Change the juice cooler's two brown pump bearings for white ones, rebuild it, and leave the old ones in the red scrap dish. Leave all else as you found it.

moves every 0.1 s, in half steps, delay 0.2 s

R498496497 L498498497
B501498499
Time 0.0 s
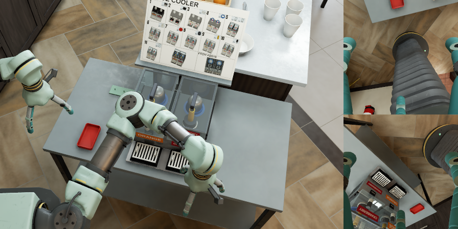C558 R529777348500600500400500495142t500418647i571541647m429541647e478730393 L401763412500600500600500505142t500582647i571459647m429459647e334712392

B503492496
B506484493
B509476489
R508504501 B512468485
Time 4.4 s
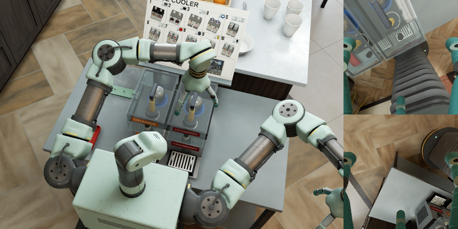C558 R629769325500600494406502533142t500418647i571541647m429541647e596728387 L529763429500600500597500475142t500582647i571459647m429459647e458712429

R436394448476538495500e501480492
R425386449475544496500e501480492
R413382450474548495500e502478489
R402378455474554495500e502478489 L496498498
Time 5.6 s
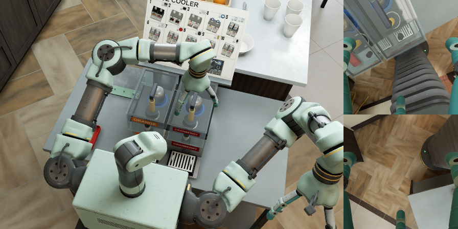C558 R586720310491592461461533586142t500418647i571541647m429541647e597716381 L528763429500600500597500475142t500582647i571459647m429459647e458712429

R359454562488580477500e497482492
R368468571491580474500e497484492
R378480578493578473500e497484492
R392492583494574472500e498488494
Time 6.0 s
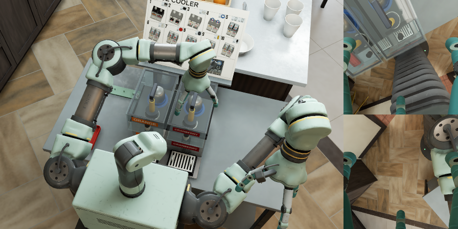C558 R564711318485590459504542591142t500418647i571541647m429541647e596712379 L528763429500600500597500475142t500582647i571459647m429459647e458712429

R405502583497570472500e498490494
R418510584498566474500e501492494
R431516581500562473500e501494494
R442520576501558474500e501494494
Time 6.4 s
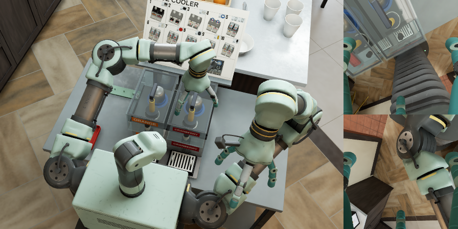C558 R548710331484591462544541580142t500418647i571541647m429541647e596708377 L528763429500600500597500475142t500582647i571459647m429459647e458712429

R452522570502552476500e500496497
R462522563502546479500e500498497
R471522554501540482500e503500498
R479520545501532484500e503502498
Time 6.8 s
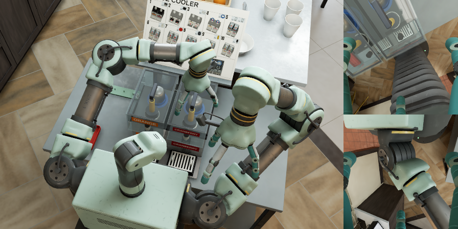C558 R540713343485593466571534562142t500418647i571541647m429541647e596707376 L529763429500600500597500475142t500582647i571459647m429459647e458712429

R483518535502526486500e503500498
R489512526502520489500e502502499
R489508516e502502499
hold
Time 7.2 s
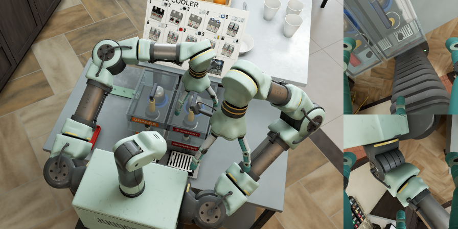C558 R537716351488594468583527549142t500418647i571541647m429541647e596706375 L529763429500600500597500475142t500582647i571459647m429459647e458712429

hold
hold
hold
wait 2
R495498496
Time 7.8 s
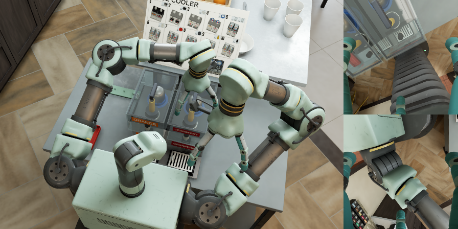C558 R537717352488594469585525546142t500418647i571541647m429541647e596706375 L529763429500600500597500475142t500582647i571459647m429459647e458712429

R492498493
hold
R491498494
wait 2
R495498496
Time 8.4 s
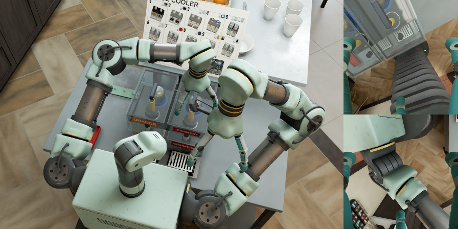C558 R536717352488595469585525546142t500418647i571541647m429541647e596705375 L529763429500600500597500475142t500582647i571459647m429459647e458712429

hold
R496498498t500504500i497498500m503498500 L496496498t500496500i496502500m504502500
R497504512500504497500t500512500i490494500m510494500 L491490502t500488500i489506500m511506500
R495510531502508496500i490494500m510494500 L485484506t500488500i490506500m510506500
R494520552502514493500t500510499i491495499m509495499e512508493 L481476512t500490500i491506500m509506500
R492526570504518492500t500506500i491495500m509495500e519498476 L476472515t500494500i491506500m509506500
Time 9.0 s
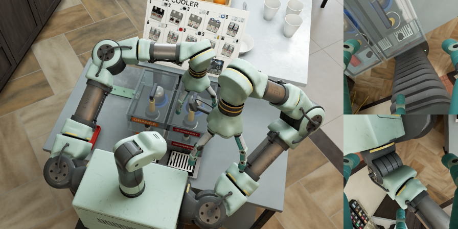C558 R536717352489595470586525545137t500423647i566538647m434538647e595705375 L528763429500600500597500474137t500577647i566462647m434462647e458712429

R494532586504520492500t500505500i490494500m510495500e524490462 L473466520t500495500i490506500m510505500
R496536595507522492500t500505500i490494500m510494500e520486463 L467460522t500495500i490505500m510505500
R498540601507524492500t500506500i490494500m510494500e511492477 L463454527t500494500i490505500m510505500
R497542604508526491500t500508500i490494500m510494500e502490489 L459452528t500492500i490505500m510506500
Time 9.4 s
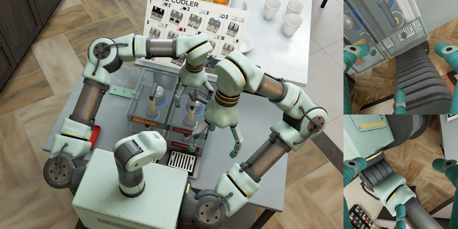C558 R536721364490595472590521537108t500435647i552530647m448530647e597705373 L525758432500600500597500475107t500565647i552470647m448470647e456710429

R495542608508526491500t500508500i490494500m510494500e494492499 L457452532t500492500i490506500m510506500
R495540608510526490500t500509500i490494500m510494500 L453454535t500491500i490506500m510506500
R495540608510526490500t500509500i490494500m510494500 L452458536t500492500i490506500m510506500
R495540608510526490500t500509500i489494500m511494500 L450462537t500492500i489506500m511506500
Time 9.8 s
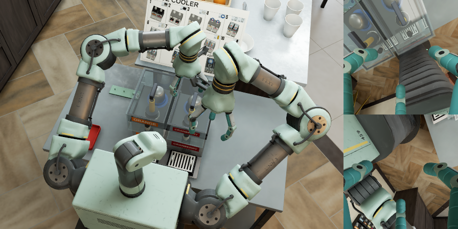C558 R536728380490597476595516526083t500444647i541523647m459523647e598704370 L520752437500600500597500475084t500555647i541476647m459476647e451706428

R495540608508524491500t500511500i489494500m511494500 L449468538t500490500i489506500m511506500
R495540608508524491500t500512500i489494500m511494500 L445476541t500488500i489507500m511507500
R497540607511524492500t500512500i495497500m505497500 L443484545t500488500i495503500m505503500
R495542608511526492500t500512500i495497500m505497500 L442492543t500487500i495503500m505503500
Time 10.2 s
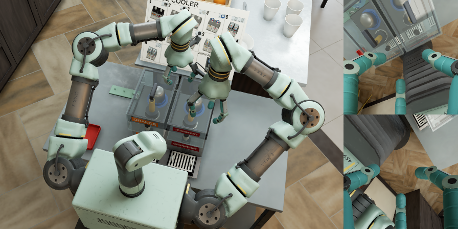C558 R536734397492598481599511513056t500457647i528516647m472516647e595704374 L513746443500600500597500475057t500544647i528484647m472483647e446702427

R495542608511526492500t500512500 L442500543t500487500
R494540606511526492500t500506498i490494496m510494496 L444508542t500494498i490506497m510506497
R494540606511524492500t500503500i499499500m501499500 L445516541t500497500i499501500m501501500
R496540605511524492500t500505499i495497498m505497498 L449524538t500498500
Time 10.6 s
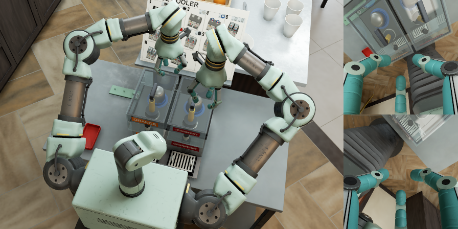C558 R536741414494599487600506500037t500472647i522513647m478513647e591706380 L504745450500600500597500475037t500528647i522487647m478487647e439701428

R497540607512524493500t500512497i489494495m511494495 L452528536
R497538604512524493500t500501500i500501500m499500500 L455530533i502499500m498499500
R498538598512522493500i506504502m494504502 L461528529
R497534590512520493500 L468524524
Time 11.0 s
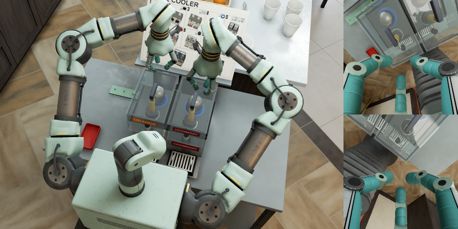C558 R536747429496600492599503489022t500478645i516509644m484509644e586708387 L498748456500600500597500475033t500526647i521488647m479488647e433703430

R497530577510518493500t500498501m495503502e460526540 L473518517
R497522560508514494500i502501501 L478514514
R499514538505510496500 L486510508
hold
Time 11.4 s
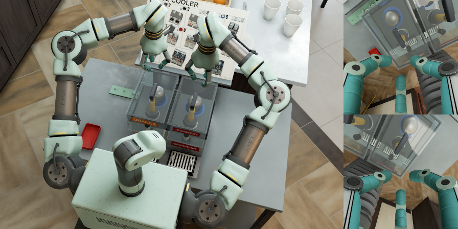C558 R535753446500600498597500477033t500475646i521512646m479512646e579711393 L492753460500600500597500475034t500525647i522488647m478488647e429706431

hold
L498498497
hold
hold
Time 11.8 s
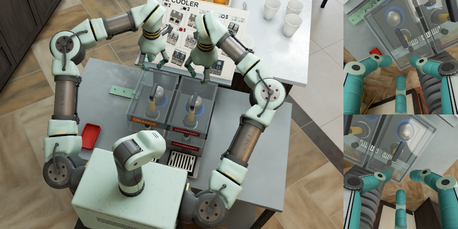C558 R535754449501600499597499474034t500475646i522513647m478513647e577713395 L491754462500600500597500474034t500525647i522488647m478488647e427707432

hold
hold
R500496497 L499496496
L498496494
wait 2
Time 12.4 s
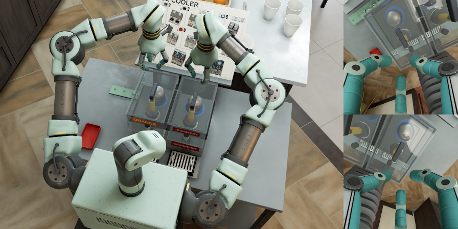C558 R536754450501600499597499474034t500475646i522513647m478513647e577713395 L491754462500600500597500475034t500525647i522488647m478488647e427707432

R500498497
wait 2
R500502497 L499500498
R499514496e498518504 L499512498e505522504
R499530496e498536504 L500530497e506540505
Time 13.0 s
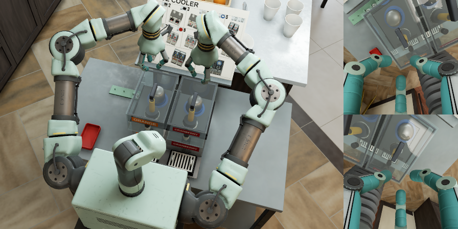C558 R536754450501600499597499474034t500475646i522513647m478513647e577713395 L491754461500600500597500475034t500525647i522488647m478488647e427707432

R499550496e498554504 L499552496e505558506
R499562498e498564504 L499562496e504566505
R499564498e498566504 L499564498e504566502
R498558497e495564504 L499558498e506562501
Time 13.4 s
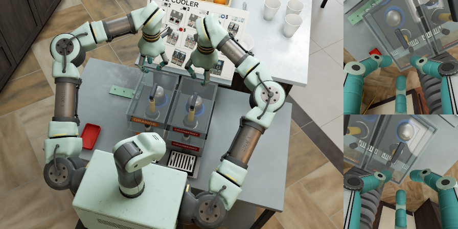C558 R536758449501600500597499474034t500475646i522513647m478513647e577716395 L491758461500600500597500475034t500525647i522488647m478488647e427711432

R499556496e497562502 L499556496e506562501
R499554496e495560504 L499554496e506560501
R499554496e495558504 L499554496e506560501
R498552497e495558504 L499552496e506560501
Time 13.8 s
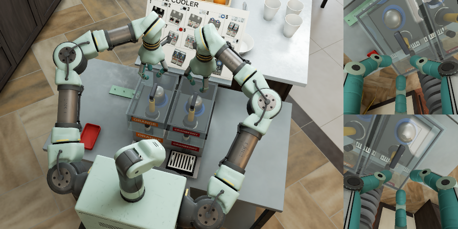C558 R536768450501600499597499474034t500475646i522513647m478513647e578726396 L491768462500600500597500475034t500525647i522488647m478488647e427720433

R499544498e492552503 L498544497e509554498
R499528498e491538502 L499528498e509540498
Re493522500 Le510524497
hold
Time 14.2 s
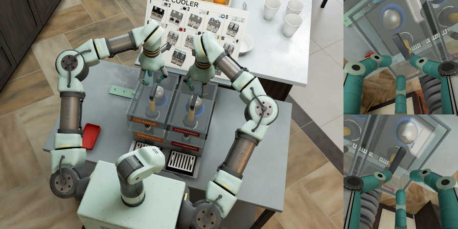C558 R536777449501600499597499474034t500475646i522513647m478513647e577735396 L491776461500600500597500475034t500525647i522488647m478488647e427729433

R499500496 L499500496
hold
hold
hold
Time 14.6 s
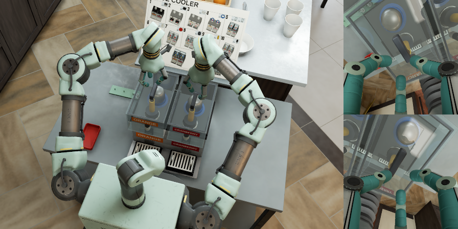C558 R536778450501600500597499474034t500475646i522513647m478513647e577737395 L490778461500600500597500475034t500525647i522488647m478488647e427731432

R497514500501500502500 L500514500
R493530500502498503500 L500532500
R493552500 L500554500502502499500
R493566500 L500568500
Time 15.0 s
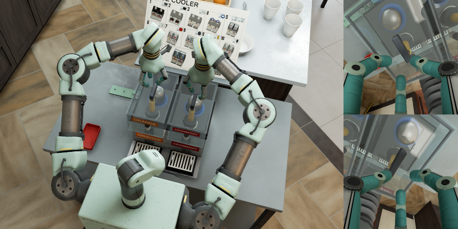C558 R536779450501600500597499474034t500475646i522513647m478513647e577737395 L491778461500600500597500475034t500525647i522488647m478488647e427732432

R496564501 L500568500
R497556500 L499560498500500500500
R499546498 L499548498
R499536496 L499538496
